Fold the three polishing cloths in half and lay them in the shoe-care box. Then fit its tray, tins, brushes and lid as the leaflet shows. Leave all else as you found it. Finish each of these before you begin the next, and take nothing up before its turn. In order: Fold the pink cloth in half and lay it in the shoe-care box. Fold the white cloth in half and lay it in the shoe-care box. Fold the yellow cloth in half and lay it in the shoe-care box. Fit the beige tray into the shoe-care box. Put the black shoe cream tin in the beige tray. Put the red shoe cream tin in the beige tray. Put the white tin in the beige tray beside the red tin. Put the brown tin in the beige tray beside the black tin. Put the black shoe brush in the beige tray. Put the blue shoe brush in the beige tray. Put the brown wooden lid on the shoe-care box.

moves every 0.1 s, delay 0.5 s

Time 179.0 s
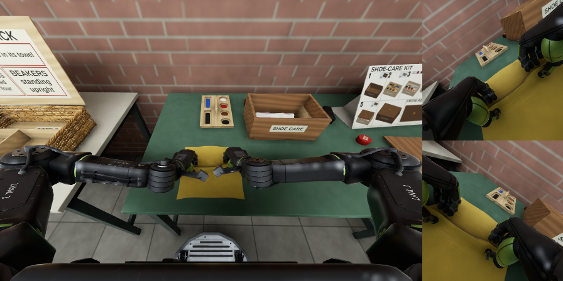C549 R517629330484598515489484598020t515531623i521565625m504566625r487562622l472564609e604576294 L482628325516598514488516402020t515470624i521435625m504435625r487437622l472435609e395575294 E500549

R500501502t500503500i500497500m500495500r500499500l500499500 L500502502t500496500i500504500m500505500
R500502503i500501500m501500500r500497500l500497500 L500502504t500501500
R500502503t500508498i500498500m500499500r500496500l500496500 L500501503r500503500l500503500
R500502503t501513497i500496499m500499499 Lt500501500i500500501m501500500r500504500l500504500
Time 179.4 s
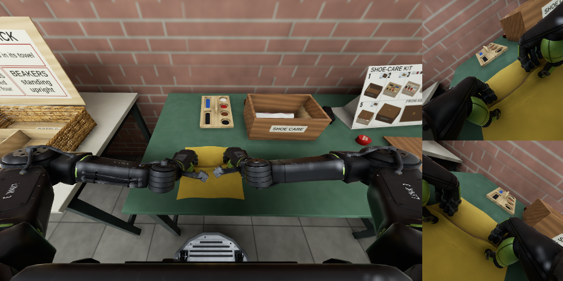C549 R517629330485598515489483598019t515531624i521564625m504565625r487561622l473563609e603575294 L482629325516598515488517402019t515470624i521436625m504436625r488436622l472433609e395575294 E500549

Rt501513496i500495499m500497499 L500502502t500495499i500501499m500500499r500504500
Ri500496499r500499500l500499500 Lt500497501i500503500m500502500r500500499l501500500
Rt500504499r500499500 Lt500499500i500502500m500501500r500502500l501502500
R500499500l500499500 Lt501495499i500503500m500501500r500503500l500503500
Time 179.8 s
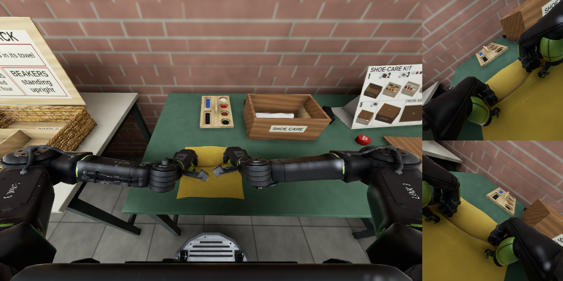C549 R517629330485598515489483598016t515530625i521562625m504561625r487559622l473561609e603575295 L482629326515598515488517402013t515468624i521439625m504440625r488440622l472438609e395575295 E500549

Rm500499500 Lt500496499i500501500
Rt500503499i499497499m500498500r500499500l500499500 Lt501491498i500502499m500502499l500502500
Rl500499500 Lt500498500i501500500m500499500r500499500l501500500
Rt500507497i500495498m500497499r500499500l500499500 Lt500494499i500502499m500501500r500501500l500501500
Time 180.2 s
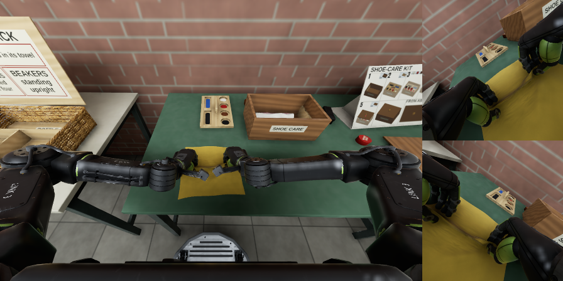C549 R517629331485598515489483598000t516543621i521558624m504558624r487557622l473559609e603575295 L482629326516598515488517402013t515469625i521441625m504441625r487443621l472441609e395575295 E500549

Rt501509497i500494498r500499500 L500501501t500502501i500503501m500503501r500505500l500505500
Rm500497499
Li500504500m500505500r500505500l500505500
Ri500493498r500499500l500499500 Li500506499m500505500r500503500
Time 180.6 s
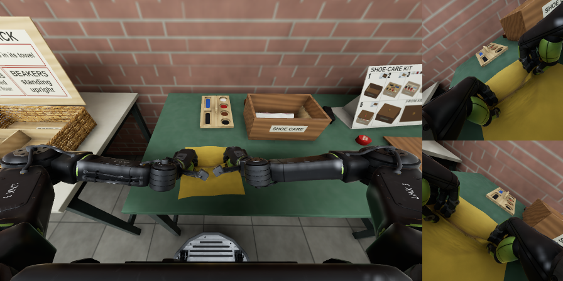C549 R517629331485598515489483598000t516543622i521558624m504558625r487556622l473558609e603575295 L482629326515598515488517402008t515466624i521444625m504442625r488446622l472444609e395575295 E500549

Rt501509496 Lm500505500
Rm500497499 Li500504499m500505500
Rm500496499r500499500l500499500 Lt500496500i499500500m500501500
Ri499493498 Lt501489498i499503499m500501499
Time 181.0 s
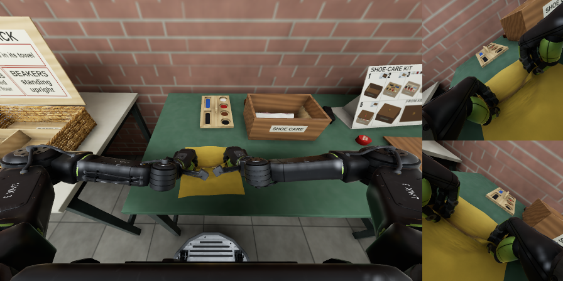C549 R517629331485598515489483598000t516544622i521558624m504557625r487555622l473557609e603575295 L482629326515598515488517402006t515467624i521446626m504445626r487451622l472449609e395575295 E500549

Lt501483495i499507498m500503498
Lt502481494i500509497m500504498
Rt501511496i499492497 Li500510496m500504498
Lt502482493i499510496m501504498
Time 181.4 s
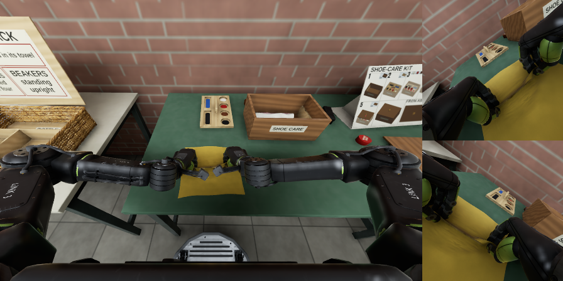C549 R517629331485598515489483598000t516544622i522558625m504557625r487554622l472556609e603575295 L482629326515598515488517402001t515467624i521451625m504451626r487453622l472451609e395575295 E500549

R500500500 Lm501504499
Rt501511496r500499500l500499500 Lt501482494
L499501500
Li499510496m500504498
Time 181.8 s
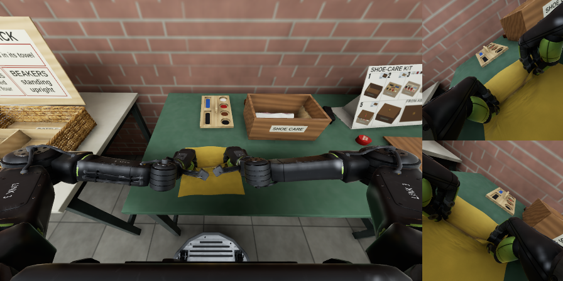C549 R517629331485598515489483598000t516543622i521557625m504556625r487553622l472555609e603575295 L482629326515598515488517402000t515463624i521451625m504452624r487453622l472451609e395575295 E500549

Rm500496498
L499501500
R500498500 L499499500i499511495
R500497500 L499498500
R500495499 L500495500
R500493499 L500493499t501482493
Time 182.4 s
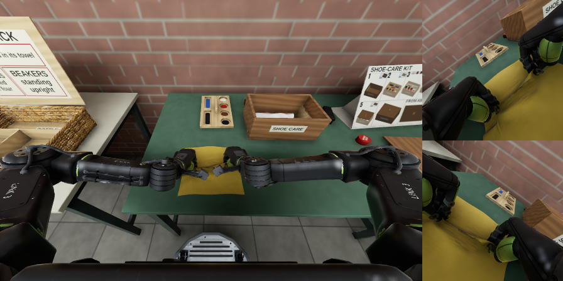C549 R517629331485598515489483598000t516543622i520558625m504556625r487552622l472554609e603575295 L482629327516598515488517402000t515462625i521451625m504453625r487453622l472451609e395575295 E500549

R500491499 L500491499i498512495
R500491499 L500491499
R500491499 L500491499
R500492499 L500492499
R500494499 L500494499
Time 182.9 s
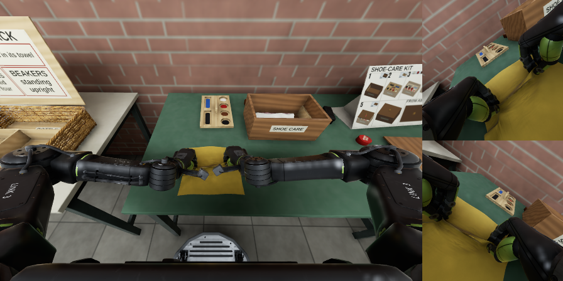C549 R517629331485598515489483598000t516544622i520558625m504556625r487552622l472554609e603575294 L482628326515598515488517402000t516462624i522450626m504453625r487453622l472451609e395575294 E500549

Le501496502
hold
hold
hold
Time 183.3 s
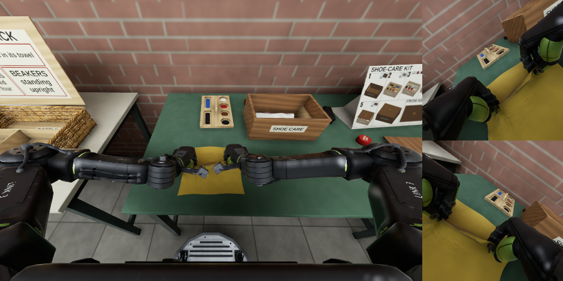C549 R517625331485598515489483598000t516544622i520558625m504556625r487552622l472554609e603573295 L482625326515598515488517402000t515461624i521450626m504453625r487453622l472451609e395573295 E500549

R500494499 L500494499
R500487498499500500500 L500487499
R500480498 L501480500499500499500
R501476499499500500500 L501476500
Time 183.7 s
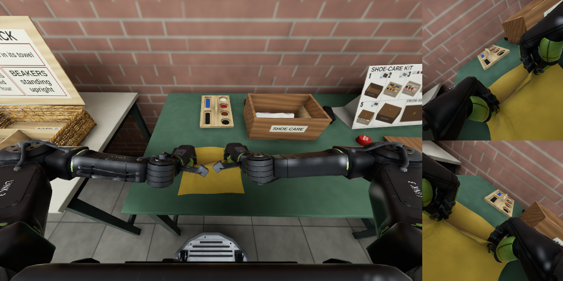C549 R517624331485598515489483598000t516544622i520558625m504556625r487552622l472554609e603573295 L482624326515598515488517402000t515461624i521450626m504453625r487453622l472451609e395572295 E500549

R501475498499500501500 L501474500499500499500
R501474498499500501500 L501474500499500499500e499482503
R501474499499500500500 L501474501499500500500
R500474499 L501473502499500500500
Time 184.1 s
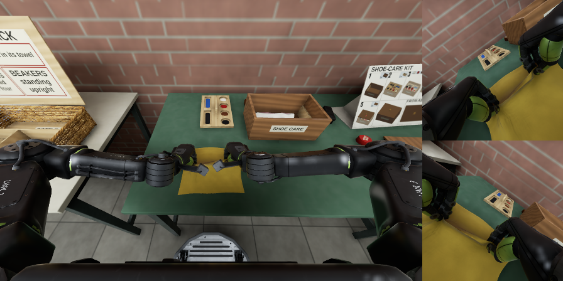C549 R517621330485598515489484598000t516544622i520558625m504556625r487552622l472554609e603571295 L482621326515598515488517402000t515461624i521450626m504453625r487453622l472451609e395571295 E500549

R500474499 L501473502
R501474500499500500500 L500474502499500500500
R501474501 L501475503
R502475502e502480500 L502474504
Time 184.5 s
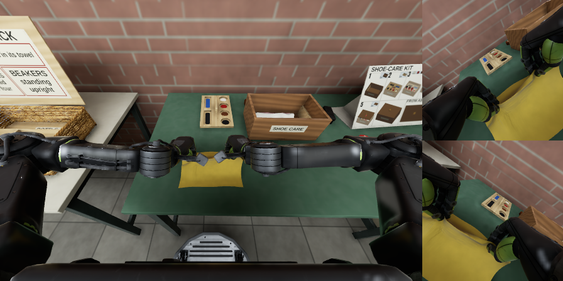C549 R517611330484598513489485598000t516544622i520558625m504556625r487552622l472554609e605565296 L483611327517598513488515402000t515461624i521450626m504453625r487453622l472451609e394565296 E500549

R502475503e502482500 L502474505e503483503
R502475505e501492501 L502475506e502483502
R503475506e501487499 L503475507e504484502
R503476506 L503476508
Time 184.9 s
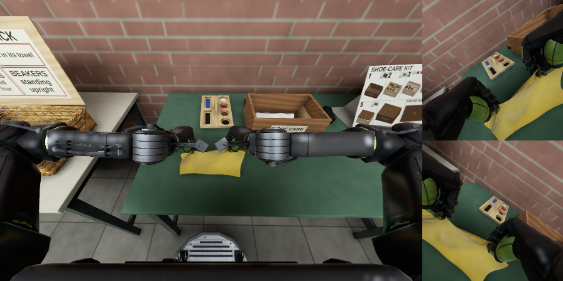C549 R517600330484598512489486598000t516544622i520558625m504556625r487552622l472554609e605559297 L483600328517598512488514402000t515461624i521450626m504453625r487453622l472451609e394558297 E500549

R503475506500500499500 L503475508500501500500
R503476506 L502476508
R502478506 L502477507500500500500
R502480505 L502480505
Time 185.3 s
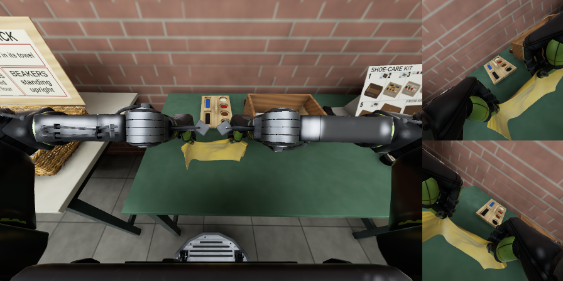C549 R518590332483598512489486598000t516544622i520558625m504556625r487552622l472554609e605553297 L484590330517598512488514402000t515461624i521450626m504453625r487453622l472451609e395551298 E500549

R502485503 L502485504
R501489502 L501489503
R500494501
L500497499
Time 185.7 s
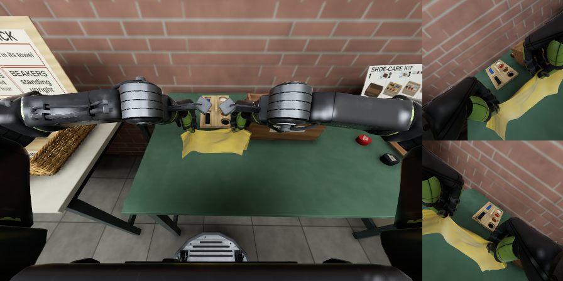C549 R519579335484598511489487598000t516544622i520558625m504556625r487552622l472554609e605546296 L485580334517598511487514402000t515461624i521450626m504453625r487453622l472451609e397546299 E500549

L500499499
hold
hold
hold
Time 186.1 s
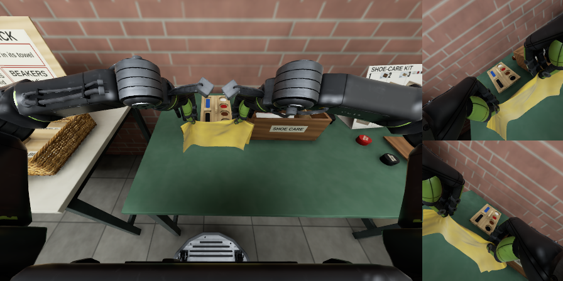C549 R520573337484598512489487598000t516544622i520558625m504556625r487552622l472554609e605543296 L486573337516598511488513402000t515461624i521450626m504453625r487453622l472451609e398543300 E500549

hold
hold
hold
hold
